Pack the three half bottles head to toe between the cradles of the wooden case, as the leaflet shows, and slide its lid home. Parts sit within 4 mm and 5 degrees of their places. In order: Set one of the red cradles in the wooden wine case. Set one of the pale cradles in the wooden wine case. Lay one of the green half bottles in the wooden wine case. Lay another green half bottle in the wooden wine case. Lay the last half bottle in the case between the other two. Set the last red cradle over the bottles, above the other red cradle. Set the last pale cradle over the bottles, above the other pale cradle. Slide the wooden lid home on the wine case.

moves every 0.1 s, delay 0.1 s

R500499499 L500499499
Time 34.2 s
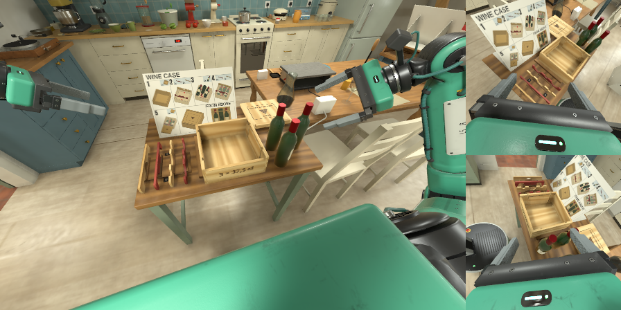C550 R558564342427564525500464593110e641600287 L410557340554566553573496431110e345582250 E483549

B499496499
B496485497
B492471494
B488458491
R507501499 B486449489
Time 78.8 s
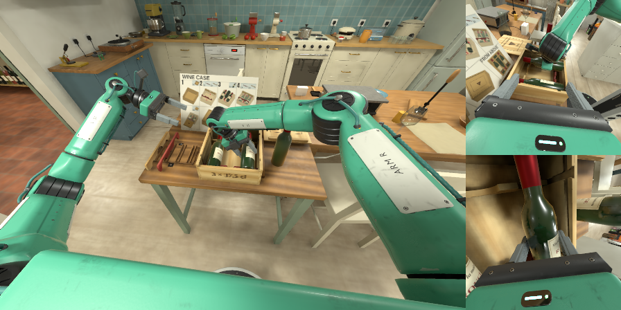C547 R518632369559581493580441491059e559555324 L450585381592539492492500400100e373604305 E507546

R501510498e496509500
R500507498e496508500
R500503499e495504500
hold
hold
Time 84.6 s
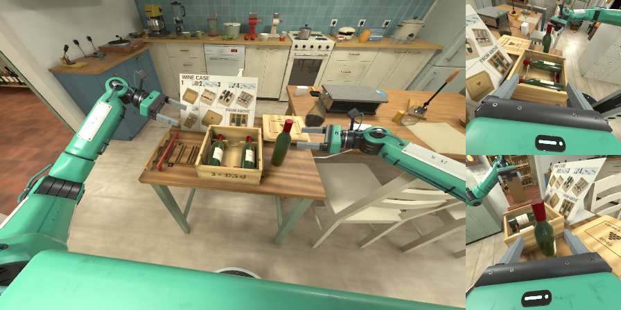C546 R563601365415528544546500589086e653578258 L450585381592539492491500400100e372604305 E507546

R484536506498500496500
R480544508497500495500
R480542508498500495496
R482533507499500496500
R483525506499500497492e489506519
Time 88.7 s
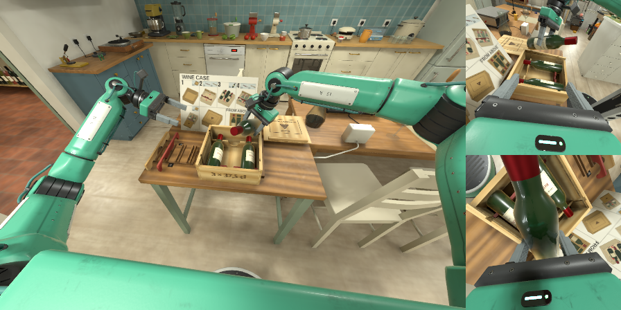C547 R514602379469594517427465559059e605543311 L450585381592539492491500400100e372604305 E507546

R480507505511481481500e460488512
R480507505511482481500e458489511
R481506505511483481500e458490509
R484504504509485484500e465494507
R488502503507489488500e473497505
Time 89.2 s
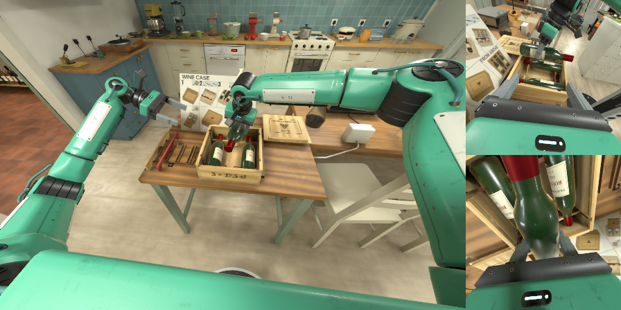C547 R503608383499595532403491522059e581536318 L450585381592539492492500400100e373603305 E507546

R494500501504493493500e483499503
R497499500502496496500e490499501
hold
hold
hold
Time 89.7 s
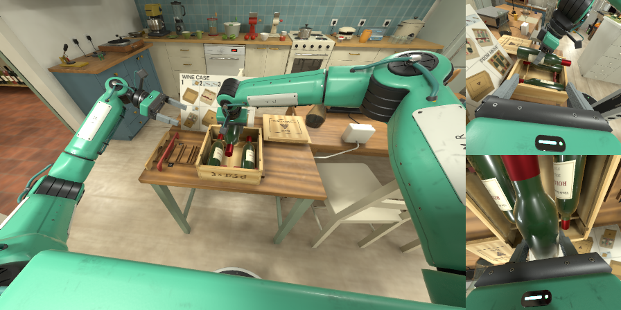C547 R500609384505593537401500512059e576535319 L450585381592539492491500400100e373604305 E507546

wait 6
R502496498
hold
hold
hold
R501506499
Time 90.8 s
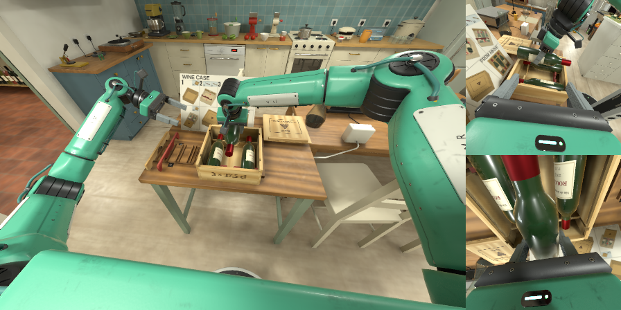C547 R500609384505593537401500512059e576535319 L450585381592539492491500400100e373604305 E507546

R501516499
R501523499
R500522499
R501525498
R501527497
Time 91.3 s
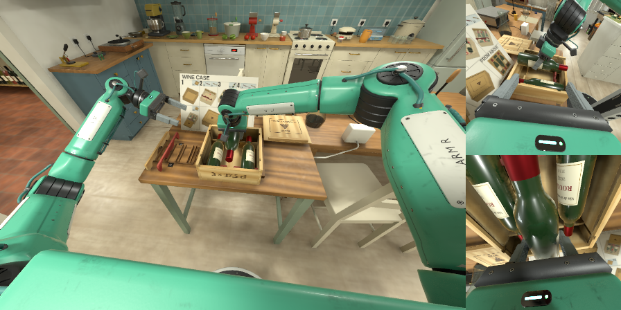C547 R500620385505593537401500512059e575542321 L450585381592539492492500400100e373604305 E507546

R501527498
R501524498
R501519498
R500512498
R500509498
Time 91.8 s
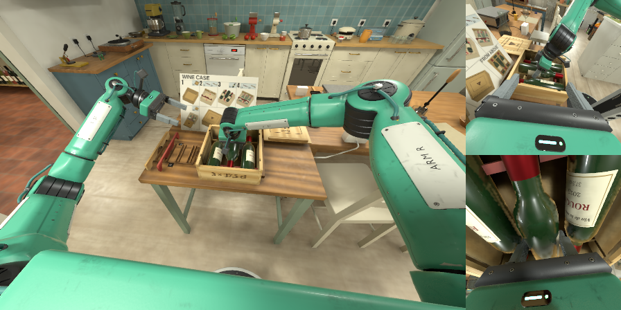C547 R500634384505593537401500512059e574549322 L450585381592539492492500400100e373604305 E507546

R501507498
R501503498
R502501498500501500500
hold
hold
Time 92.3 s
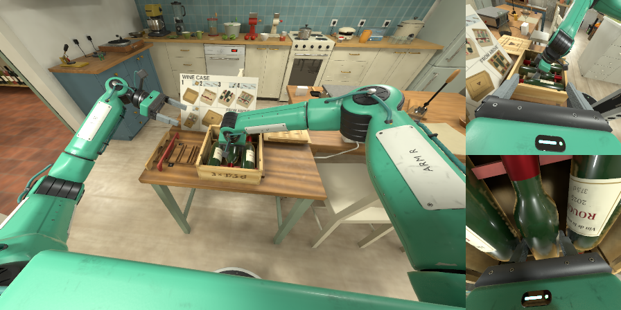C547 R500637385504593537401500511059e574550323 L450585381592539492492500400100e373604305 E507546

R502500498
R502501498500501500510
R502501498500501500507
hold
hold
R502500498 L500500500499498501491
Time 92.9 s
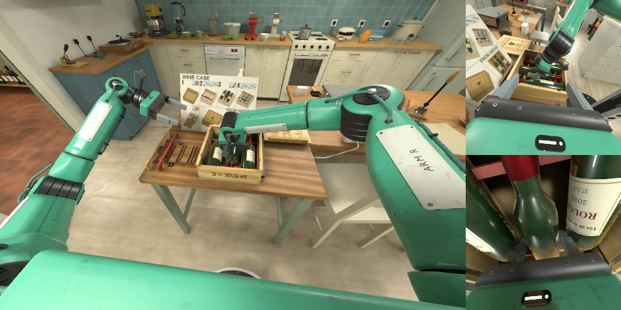C547 R500636385504593537401500511066e574550323 L451585381592539492491500400100e373604305 E507546

R502490498 L495507503496490504500
R502477498 L489515507494480508482
R502459499 L486518508492475510500
R502448499500501500500e504472494 L485518508492475511491
R508449501499505501500 L485519509492475511500
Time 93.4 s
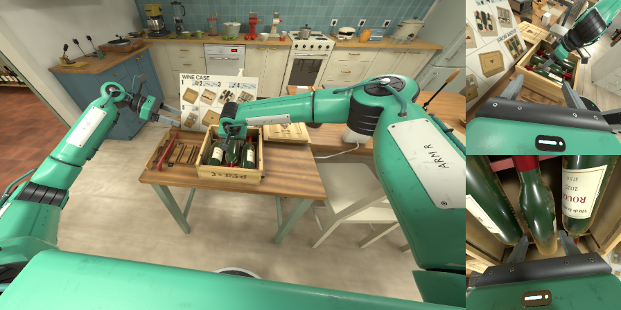C547 R500622385505593537401500512066e576542321 L445593385584552516525490404073e364601297 E507546

R516457503497510503495 L484520509491474511491
R528471506495516506500 L484518508491474511500
R537479508494522508496 L484518508492474511491
R542486509493525508500 L483518507492474511500
R542490509493525508497 L482519506491474511490
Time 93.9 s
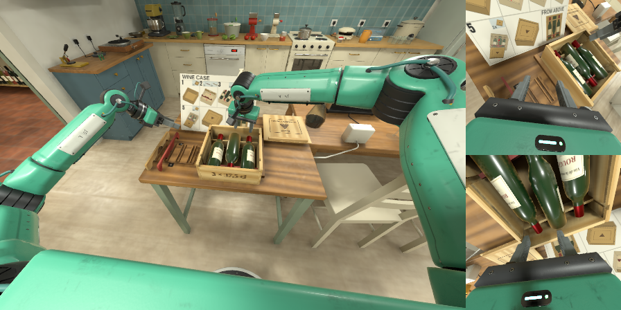C547 R515606388505596527410492543057e586536317 L436604390557572540569485429055e358595293 E507546

R541495509494525508500 L482518506491475511500
R542498509494525508497 L483518506491475511491
R542501509493525509500 L483518505491474511500
R541504509493525509496e516510497 L483517504492475511495
R541507509493525508500e514511497 L485514503493479509500
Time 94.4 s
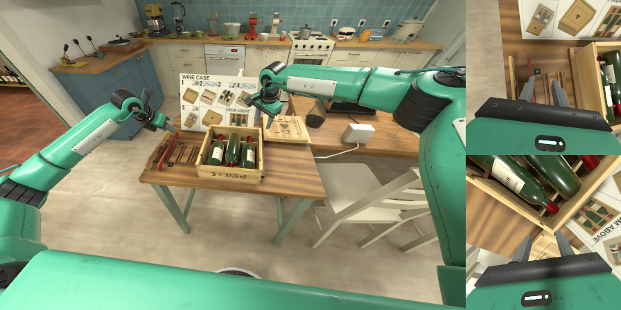C547 R537606393499599514442488580047e597540314 L426614394520587545595494471031e361593298 E507546

R540509510494525508497e514514497 L489510502495484507500
R540513510494525508500e513517498 L493505501497490505500
R540516509494525508496e512520499 L497502500498495503500
R540519509493525509500e510521499 L499501499
R539520509494524509500
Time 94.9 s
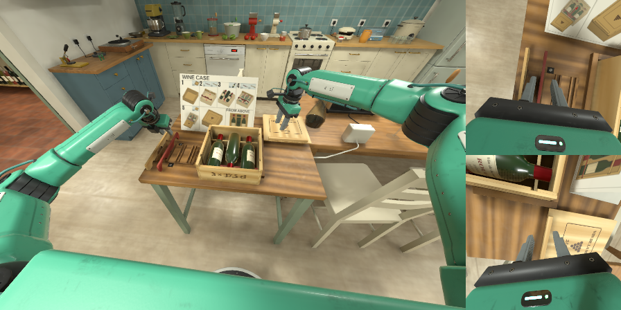C547 R558614399487599505486494599040e605548312 L422618395505591542599500488031e363594301 E507546

R533517508495520507500
R526514506496516505500
R515509503497510503500
R508504501499505501497
R504501500
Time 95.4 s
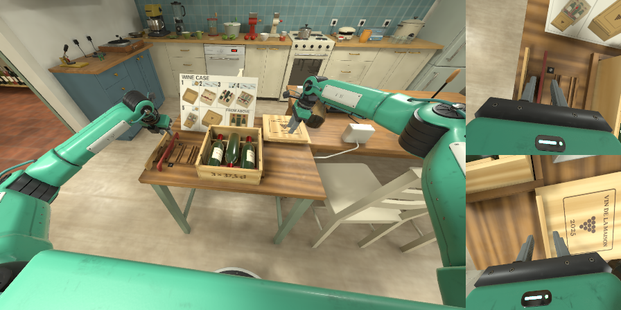C547 R569621402479598502511500599040e608554312 L422618395505591542599500488031e363594301 E507546

R502499499500501500500
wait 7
L501498499
hold
hold
hold
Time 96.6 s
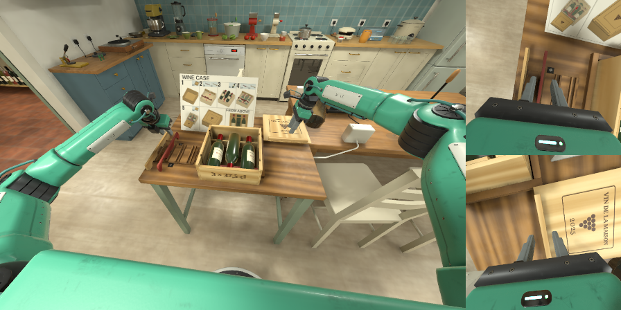C547 R569621402480598502512500599037e608555312 L422618395505591542599500487031e363594301 E507546

L501522498500499500494
L500544498500499500491
L500545498
L500529499
L501513499
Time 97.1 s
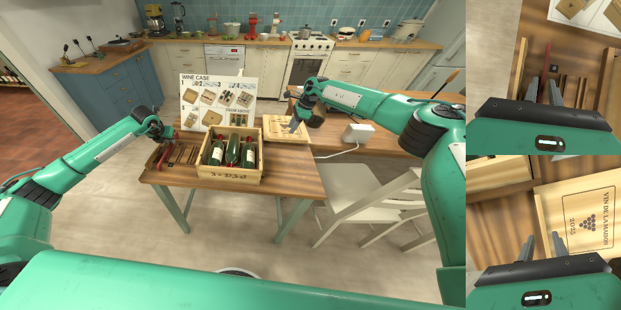C547 R569621402480598502512500599037e608555312 L422633395505591542599500489022e363598298 E507546

hold
hold
L500499499500500500478
hold
hold
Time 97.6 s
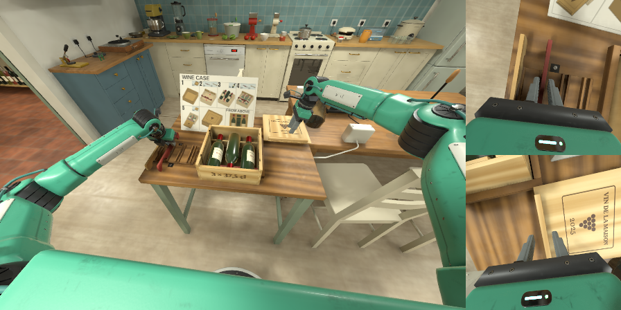C547 R569621402480598502512500599037e608555312 L422636395505591542599500489007e364599298 E507546

hold
hold
hold
L501482499
L501464499
L502450499
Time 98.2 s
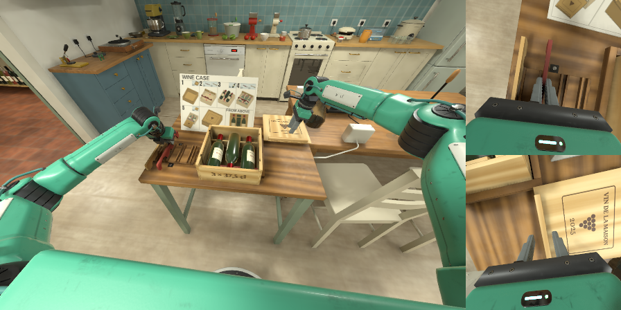C547 R569621402480598502512500599037e608555312 L422629395505591542599500489007e363597299 E507546

L505446497500502500500
L515452493500508500500
L527465488500514500500
L541481482500521500500
L551491477500527500500
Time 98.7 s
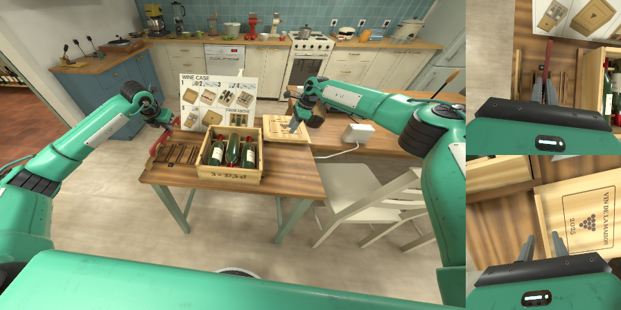C547 R569621402480598502512500599037e608555312 L433608390513590541595500469007e365592304 E507546

L555497474500529500500
L554498474500529500500
L555499474499530500500
L554500474499529500500
L554500473500529500500
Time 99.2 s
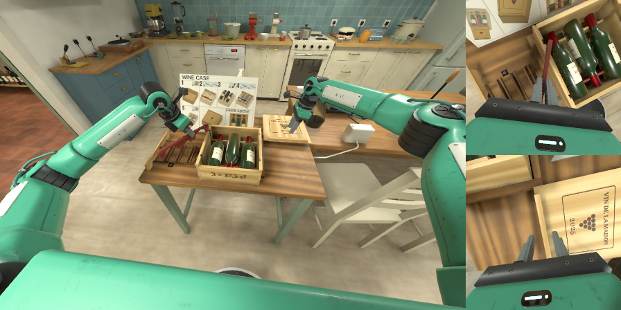C547 R569621402480598502512500599037e608555312 L462608376531591528566500425007e374594311 E507546

L554500473500529499500
L552499473499529499500
L552499473499529500500
L551500473500528500500
L550500474500527500500
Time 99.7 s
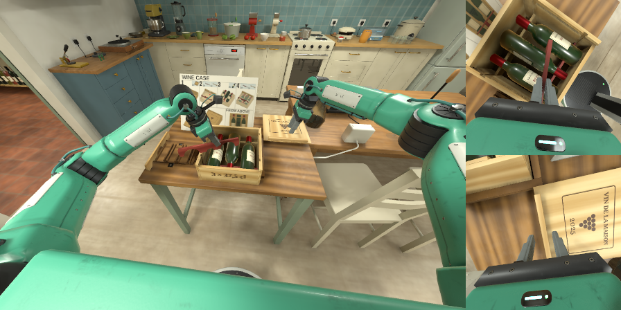C547 R569621402480598502512500599037e608555312 L490608362541591507517500401007e390597322 E507546

L541499478500523500500
L532499483500518500500
L519499489500511499500
L510499493500507499500
L504499497
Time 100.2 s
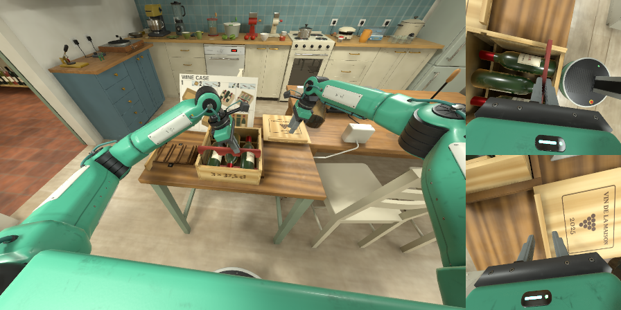C547 R569621402479598502512500599037e607555312 L504608354542591495488500401007e402597327 E507546

hold
hold
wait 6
L499500499
hold
L499499498
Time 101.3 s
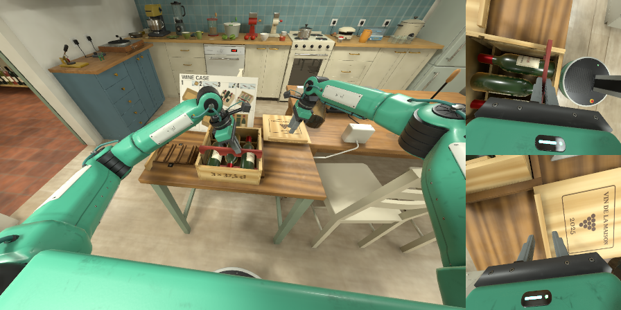C547 R569621402479598502512500599037e607555312 L505608354542591495487500401007e402597327 E507546

hold
hold
L498503499
L498508499500500501500
L498513498
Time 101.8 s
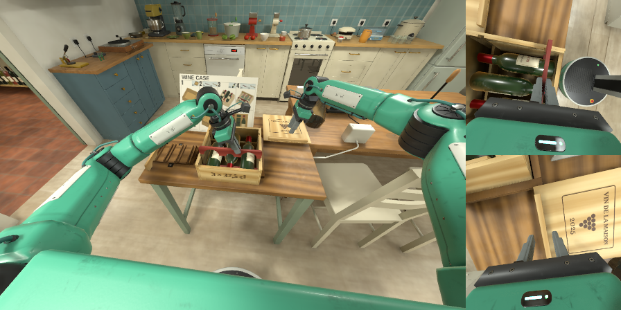C547 R569621402479598502512500599037e607555312 L504609354542591495487500401007e401598327 E507546

L499515498
L499516499
L500518497
L500522497
L500525497
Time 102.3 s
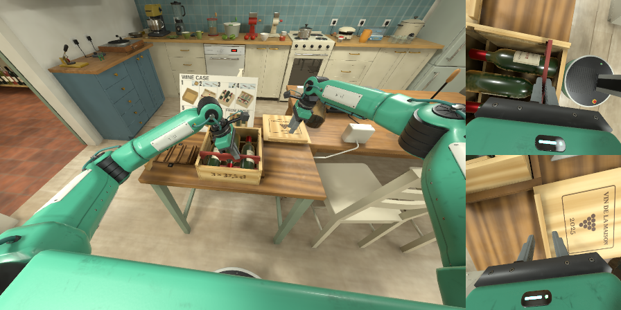C547 R569621402479598502512500599037e607555311 L504618354541591495487501401007e400602324 E507546

L499522497
L499514496
L499507496
hold
hold
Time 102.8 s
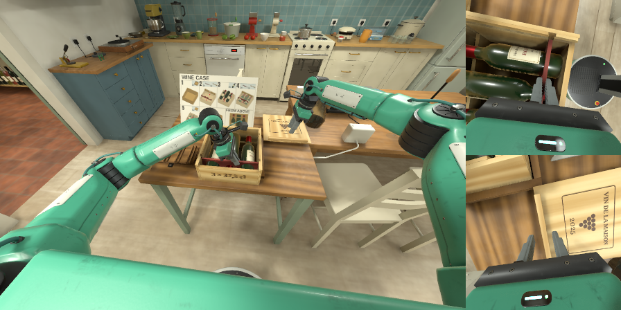C547 R569621402479598502512500599037e608555311 L504625354542590495487501401007e399605322 E507546

L500502496499500501516
L500500496
L500500497
L499494500500500501503
L497475501500499500500e503492506
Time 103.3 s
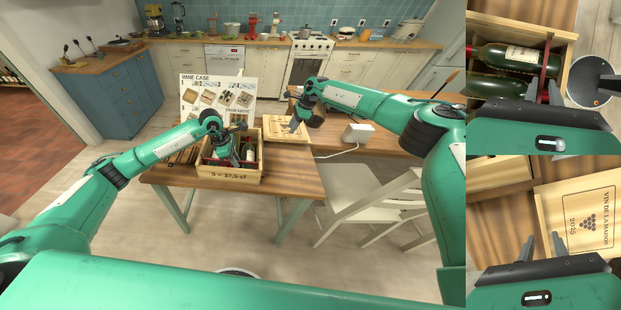C547 R569621402479598502512500599037e607555312 L504626354542591495487500401026e399605323 E507546

L492457503500496500500e500485508
L476462511500487500500
L460478519500479500500
L448491524500474500500
L444497525500472500500
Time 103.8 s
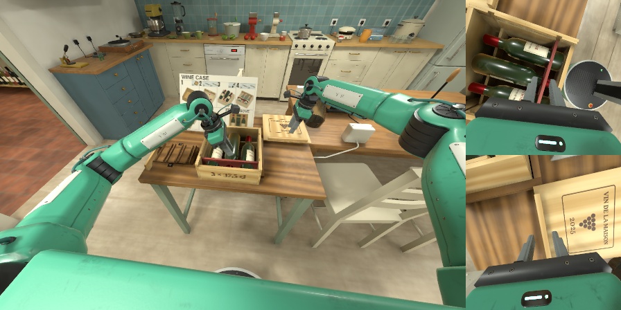C547 R569620402479598502512500599037e607555312 L492611360542591504510500400026e389598321 E507546

L444499525501471500500
L444500525501472500503
L444499526500472500500
L443499526500471500500
L442499526500471501500
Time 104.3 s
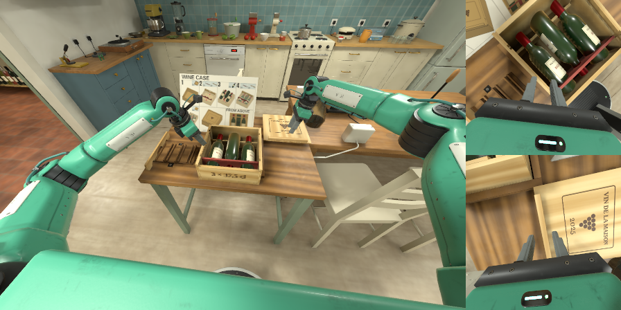C547 R569620402479598502512500599037e608555312 L465610373536591523554500416029e374596311 E507546

L442499525501471501500
L441501525501471500500
L441504525500472500500
L441508525500474501500
L443512523501477501500
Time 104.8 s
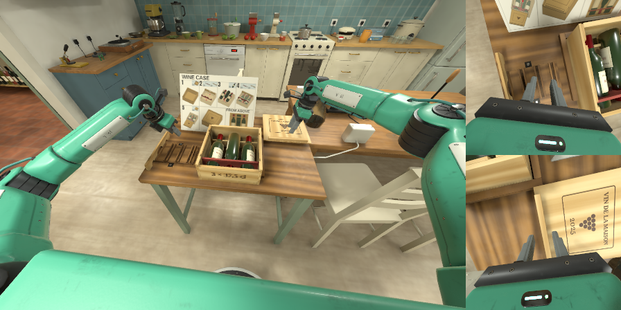C547 R569620402480598502512500599037e608555312 L430612389517591538592499460029e362591300 E507546

L451513519501481501500
L461511515501486501500
L477506509500491500500
L487503505500495500500
hold
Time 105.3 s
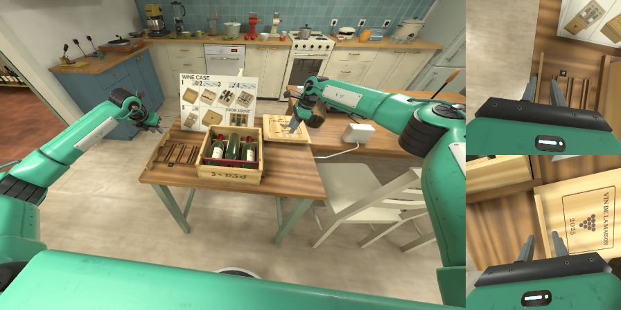C547 R569620402480598502512500599037e608555312 L410618398506591541599499487029e360591297 E507546

L499499499501499501500
hold
L501499499500500500500
hold
hold
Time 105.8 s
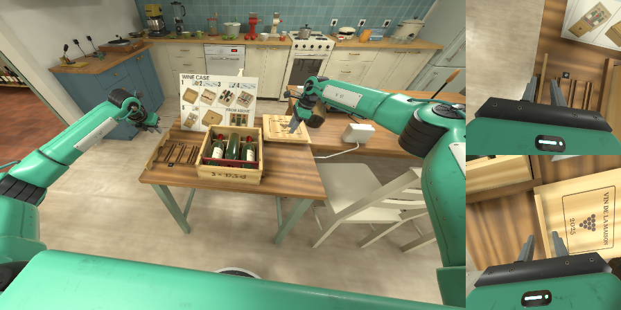C547 R569620402480598502512500599037e608555312 L409618398505591542599500488029e359591297 E507546

hold
hold
L501498499
L502498499
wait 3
L501522499500500500497
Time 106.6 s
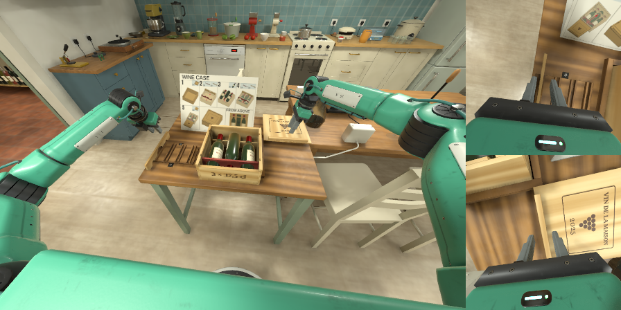C547 R569620402480598502512500599037e608555312 L409618398505591542599500488029e360591297 E507546

L501543500
L501544500500500500495
L501528499
L501513498
hold
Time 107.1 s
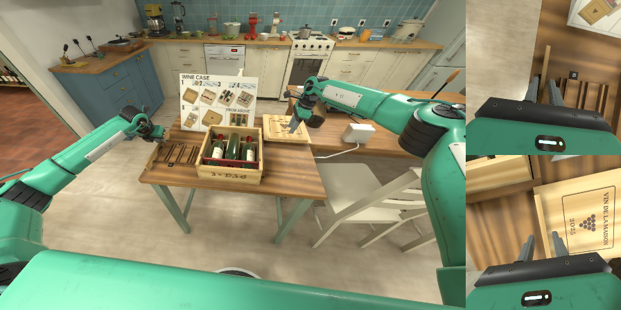C547 R569620402480598502512500599037e608555312 L409635399505591542599500488022e360596295 E507546

L501499499
L501499499500500500478
hold
hold
hold
hold
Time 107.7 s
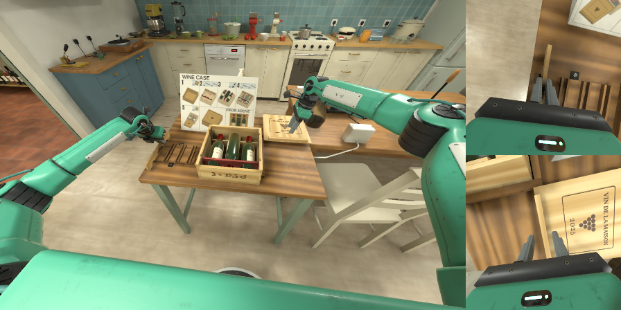C547 R570620402480598502512500599037e608555312 L409635399505591542599500488007e360597295 E507546

hold
L501482499
L502464499
L503448499501501500500
L506445499500502500500
L518452499500507500500
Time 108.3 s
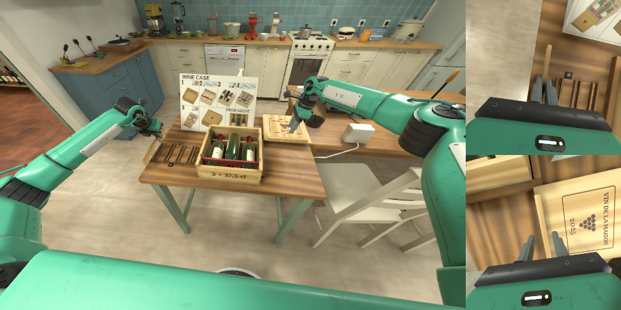C547 R569620402480598502512500599037e608555312 L410620399506590542599500487007e360591298 E507546

L533466500500514500500
L550480500500521501500
L562491499500526500500
L567497498500529500500
L568499497500529500500
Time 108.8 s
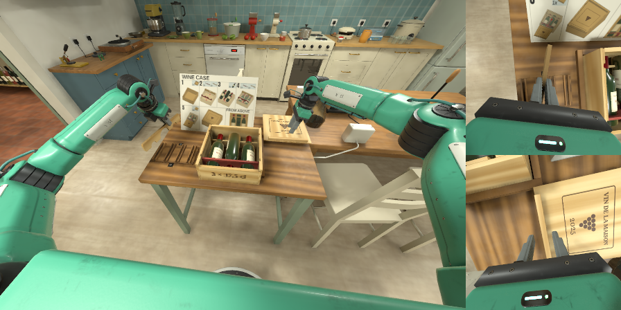C547 R569620402480598502512500599037e608555312 L433607398519591538589500454007e371591310 E507546

L567500497500529500500
L566500497500529500500
L567499497500529500500
L565499496500528500500
L565500496500529500500
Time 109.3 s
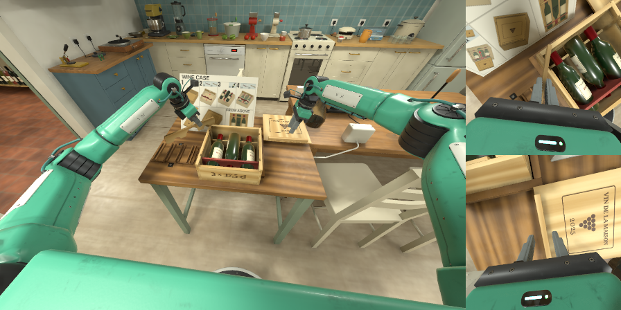C547 R569620402480598502512500599037e608555312 L469607397535591522552501415007e390592324 E507546

L564499496500529500500
L564499497500528500500
L562499497500527500500e558495520
L553499496500523500500
L538499497500517499500
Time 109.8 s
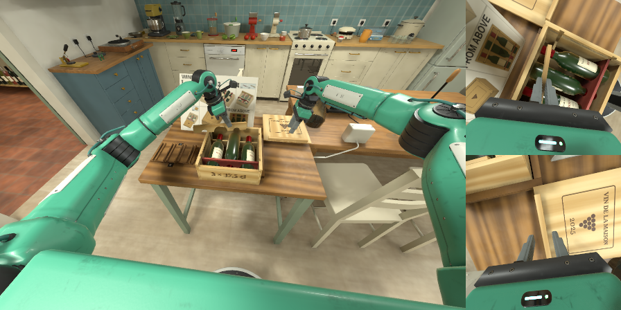C547 R569621402479598502512500599037e607555311 L502608395542591501502500400007e417589334 E507546

L523499498500511499500
L513499498500506500500
L505499499501503500500
hold
hold
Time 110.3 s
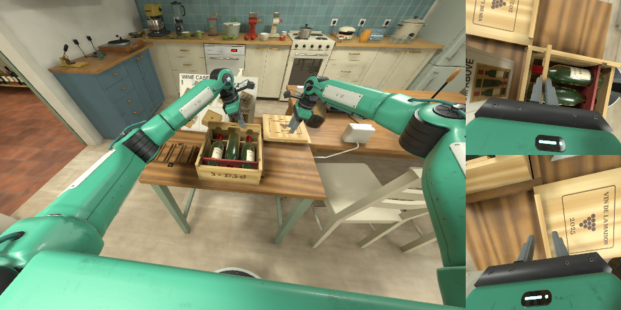C547 R569621402479598502512500599037e607555311 L512608394542591495487500401007e424587336 E507546

hold
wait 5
L498499498
hold
L498499499
hold
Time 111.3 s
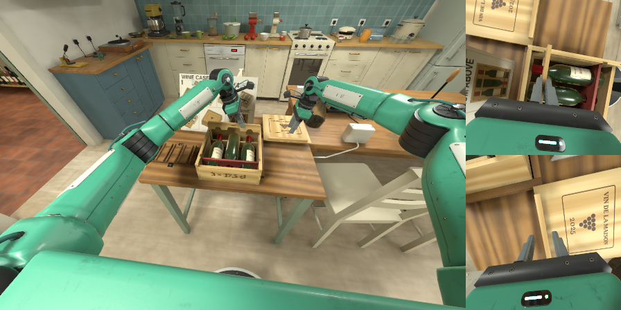C547 R569621402479598502512500599037e607555311 L512608394542591495487500401007e424587336 E507546

hold
L500503499
L500508499
L500513498
L500515498
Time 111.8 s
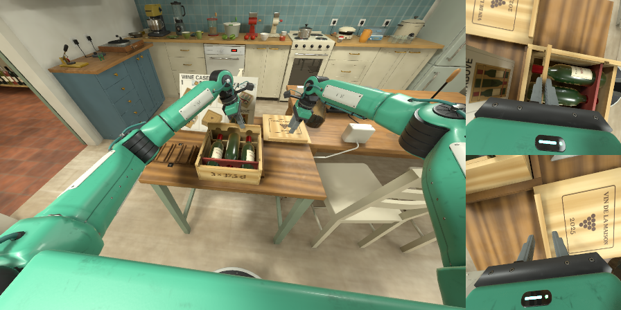C547 R569621402479598502512500599037e607555311 L512610394542591495487500401007e424589335 E507546

L499516499
L499517499
L499521498
L500524498
L499521498
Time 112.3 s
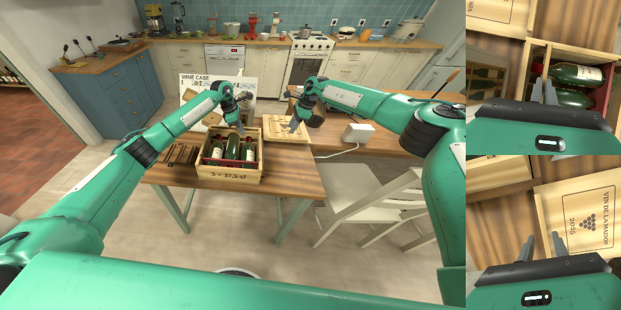C547 R569621402479598502512500599037e607555311 L511621394542591495487501401007e423594333 E507546

L499514498
L499506498
hold
hold
hold
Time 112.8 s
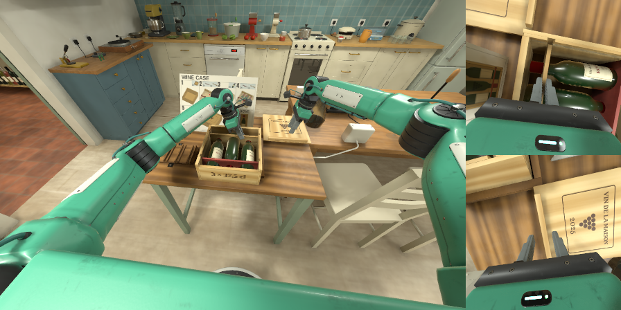C547 R569621402479598502512500599037e607555312 L511625395542590495487501401007e423596333 E507546

R502522498500500500496 L500502498499500500516
R505543497500499500493 L500501498
R504544497
R501526498501500500500 L499494499500500500503
R500511498 L497474497
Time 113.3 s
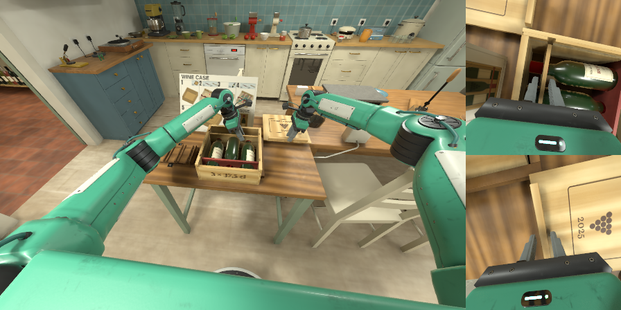C547 R570636401479598502512500599030e607563311 L511625394542591494487500401026e423595333 E507546

R500502498501500500470 L494457494500500498510
R500500498500500500500 L482461485500500493500
L469475476499499487512e458518484
L458489469498499482500
L454495465498499481511
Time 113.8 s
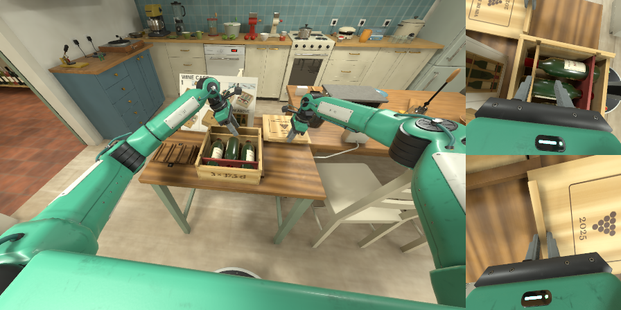C547 R571637402479598503512500599015e607563312 L502610387553584495488501401048e412595331 E507546

L452497463498499480500
L453496463498499480512
L452496463497499480500
L453496463497499480512
L452497463498499480500
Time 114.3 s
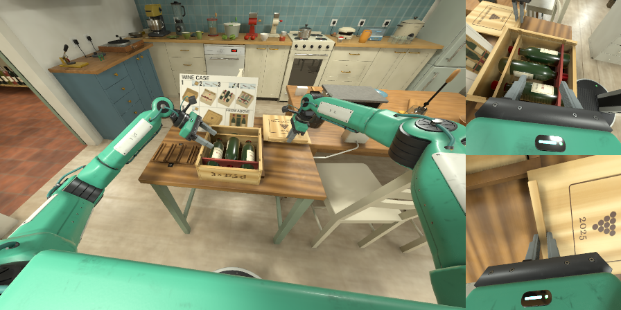C547 R571637402479598503512500599015e608564312 L477608369580560494491501400081e381610309 E507546

L452498464498499481509e462515440
L451502464498499482500e467513438
L452507464498499483508
L453511465498499484500
L456512467498500486500
